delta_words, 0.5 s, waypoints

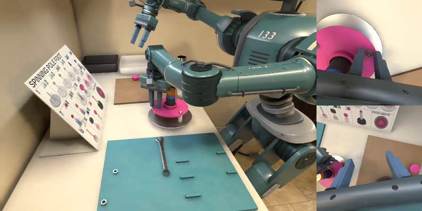R -94 204 879, -42 86 -28, -56 -1 83, 66. L -9 407 685, 0 100 -1, -90 0 44, 21. Base. Camera 477, 0 52 86, 100 0 0

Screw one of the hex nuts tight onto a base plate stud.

R right 0 L right 0 cw 43 close 21
